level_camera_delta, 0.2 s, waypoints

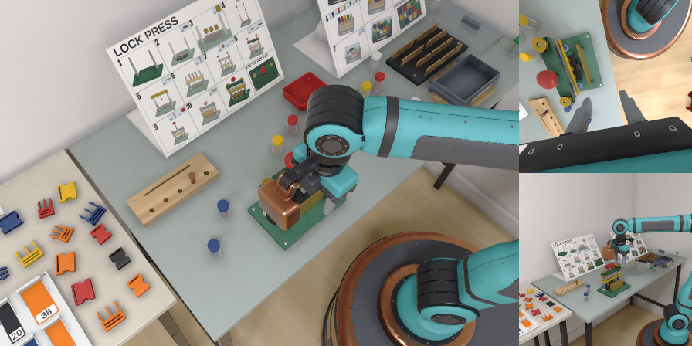R 109 725 406, 0 100 0, 65 0 -76, 50. Camera 949, 0 84 54, 100 0 0

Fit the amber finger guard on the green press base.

done
